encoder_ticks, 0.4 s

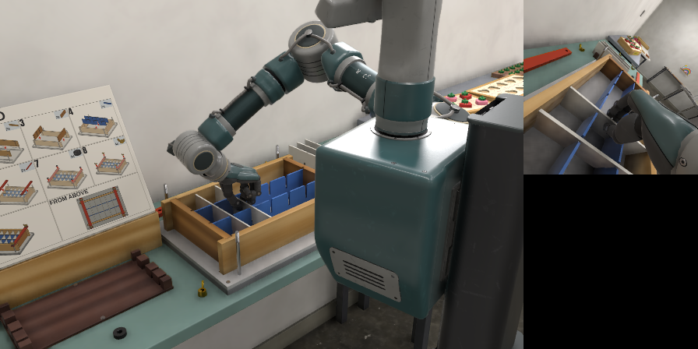R joints 108 19 -128 97 92 -100 163, 506 -150 62, -2 -13 -99, -5 -99 14, 0, tips 16 41 123, 21 56 125, 4 54 125, -10 40 66, -21 39 59. Torso joints 648. Base. Camera -253 630 660, 60 -67 -43, -76 -65 -3
3272,2263,587,3148,3095,911,3905,0,16,41,123,21,56,125,4,54,125,-10,40,66,-21,39,59,648,0,0,2048

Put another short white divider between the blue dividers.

3265,2262,586,3144,3095,913,3911,0,17,52,119,21,49,123,4,51,123,-10,40,66,-21,39,60,648,0,0,2048
